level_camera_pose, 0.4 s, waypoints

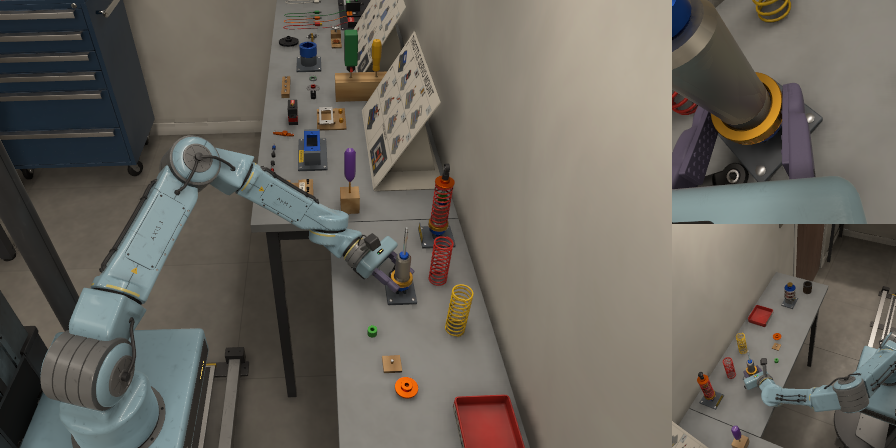R 115 874 778, 73 34 -59, -63 0 -78, 47. Camera 918, -1 67 74, 100 1 0
R529718444573534441437500422047

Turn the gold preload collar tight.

R529718445573534441438500422041
